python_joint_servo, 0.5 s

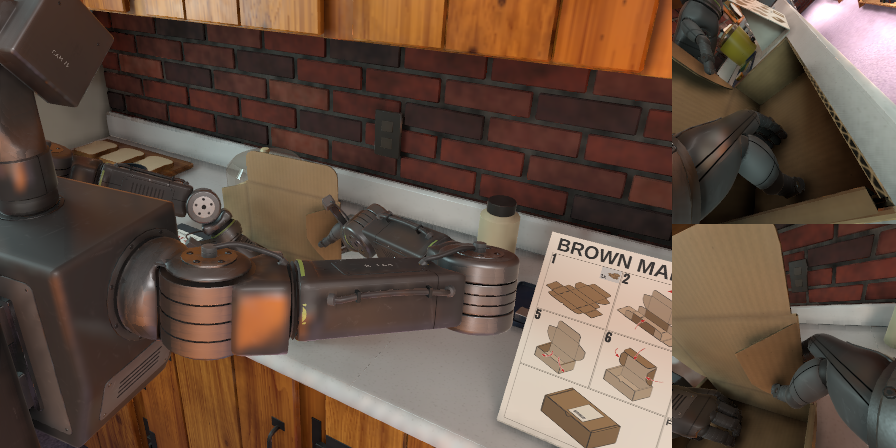R joints 80 54 -96 106 53 -21 94, 571 -100 1035, 6 77 -64, 100 -7 0, 14, tips 12 28 103, 18 54 105, 3 55 104, -11 55 101, -24 54 93. L joints 81 33 -105 88 104 -36 -34, 518 37 915, 1 -1 -100, -19 98 -1, 56, tips 10 -7 104, 18 -75 105, 4 -75 105, -10 -76 102, -23 -77 91. Torso joints 780. Base. Camera -331 -542 1589, 81 38 -46, 42 -91 0
right.servo_j([1.402, 0.951, -1.679, 1.847, 0.933, -0.373, 1.646])
right.gripper.move(0.014)
right.move_thumb(0.012, 0.028, 0.103)
right.move_index(0.018, 0.054, 0.105)
right.move_middle(0.003, 0.055, 0.104)
right.move_ring(-0.011, 0.055, 0.101)
right.move_little(-0.024, 0.054, 0.093)
left.servo_j([1.417, 0.573, -1.828, 1.543, 1.809, -0.634, -0.601])
left.gripper.move(0.056)
left.move_thumb(0.010, -0.007, 0.104)
left.move_index(0.018, -0.075, 0.105)
left.move_middle(0.004, -0.075, 0.105)
left.move_ring(-0.010, -0.076, 0.102)
left.move_little(-0.023, -0.077, 0.091)
torso.move(0.780)
base.move(0.000, 0.000, 0.000)

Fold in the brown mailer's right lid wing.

right.servo_j([1.502, 1.013, -1.796, 1.861, 1.032, -0.307, 1.578])
right.gripper.move(0.043)
right.move_thumb(0.014, 0.008, 0.104)
right.move_index(0.018, 0.064, 0.105)
right.move_middle(0.003, 0.063, 0.105)
right.move_ring(-0.011, 0.064, 0.102)
right.move_little(-0.023, 0.066, 0.092)
left.servo_j([1.400, 0.565, -1.830, 1.522, 1.816, -0.637, -0.620])
left.gripper.move(0.059)
left.move_thumb(0.012, -0.005, 0.105)
left.move_middle(0.003, -0.076, 0.106)
torso.move(0.776)
base.move(0.000, 0.000, 0.001)
